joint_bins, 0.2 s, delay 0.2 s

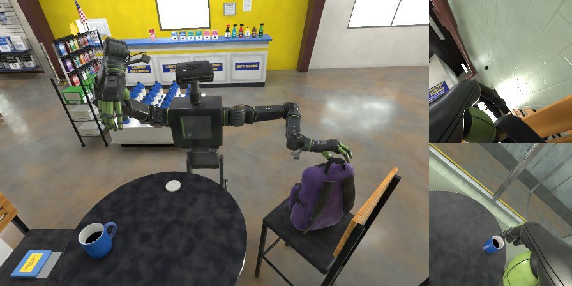R joints 137 31 -78 69 -88 109 -140, 456 -183 397, 0 0 -100, 100 0 0, 96, tips 15 -12 123, 21 106 124, 4 106 125, -13 107 122, -28 104 102. L joints 96 107 -99 121 -6 -78 92, 370 669 118, 36 73 -57, -26 -51 -82, 14, tips 15 -33 124, 24 -61 126, 6 -62 125, -10 -40 66, -21 -39 60. Torso joints 461. Camera 1097 154 744, -81 -4 -58, -3 100 -4

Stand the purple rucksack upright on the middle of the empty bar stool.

128 126 128 127 128 128 128 255 128 128 128 128 128 128 128 128 128 128 128 128 128 128 128 126 127 126 121 127 145 131 99 127 139 129 128 121 128 128 122 128 128 128 128 128 128 128 128
